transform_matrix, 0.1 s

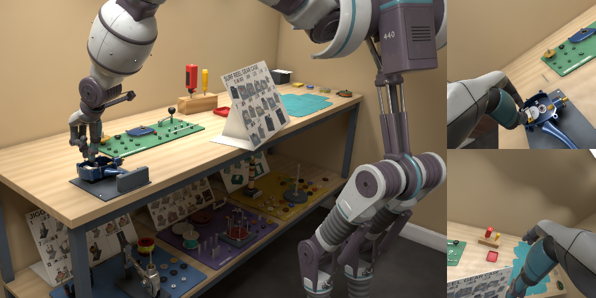R 597 68 567, 0 0 -100, 100 0 0, 119, tips 21 -14 152, 30 130 154, 6 130 155. L 289 833 97, -1 1 -100, -90 -43 0, 2, tips 21 -42 153, 24 -75 155, 9 -54 93. Base. Camera -923 989 584, 83 -42 -37, -44 -90 3
right matrix: 0.002 1.000 0.002 0.597 1.000 -0.002 0.000 0.068 0.000 0.002 -1.000 0.567; gripper: 0.119; thumb: 0.021 -0.014 0.152; index: 0.030 0.130 0.154; middle: 0.006 0.130 0.155
left matrix: 0.430 -0.903 -0.009 0.289 -0.903 -0.430 0.008 0.833 -0.011 0.005 -1.000 0.097; gripper: 0.002; thumb: 0.021 -0.042 0.153; index: 0.024 -0.075 0.155; middle: 0.009 -0.054 0.093
base: 0.000 0.000 0.000

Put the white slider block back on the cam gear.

left matrix: 0.438 -0.899 -0.002 0.288 -0.899 -0.438 0.002 0.833 -0.003 0.001 -1.000 0.091; thumb: 0.021 -0.043 0.153
